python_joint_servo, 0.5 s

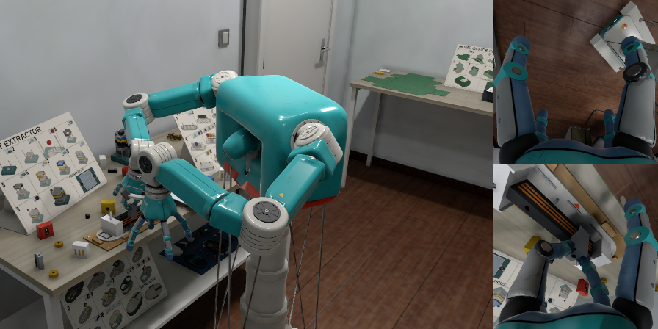R joints 64 41 -74 111 62 -98 53, 408 -187 93, 13 -25 -96, 88 48 0, 7, tips 0 -11 123, 76 0 122, 0 9 123, -75 0 122. L joints 61 51 -46 108 -99 106 -26, 439 224 218, 0 0 -100, 0 -100 0, 126, tips 0 73 123, 73 0 123, 0 -73 123, -73 0 123. Torso joints 494. Base. Camera 741 1259 912, -41 -81 -41, -90 44 4
right.servo_j([1.117, 0.724, -1.291, 1.938, 1.076, -1.714, 0.916])
right.gripper.move(0.007)
right.move_thumb(0.000, -0.011, 0.123)
right.move_index(0.076, 0.000, 0.122)
right.move_middle(0.000, 0.009, 0.123)
right.move_ring(-0.075, 0.000, 0.122)
left.servo_j([1.072, 0.883, -0.801, 1.881, -1.728, 1.851, -0.462])
left.gripper.move(0.126)
left.move_thumb(0.000, 0.073, 0.123)
left.move_index(0.073, 0.000, 0.123)
left.move_middle(0.000, -0.073, 0.123)
left.move_ring(-0.073, 0.000, 0.123)
torso.move(0.494)
base.move(0.000, 0.000, 0.000)

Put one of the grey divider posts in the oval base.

right.servo_j([1.087, 0.710, -1.325, 1.907, 1.018, -1.680, 0.910])
right.gripper.move(0.000)
right.move_thumb(0.000, 0.000, 0.116)
right.move_index(0.075, 0.000, 0.122)
right.move_middle(0.000, -0.006, 0.114)
base.move(0.000, 0.000, -0.001)
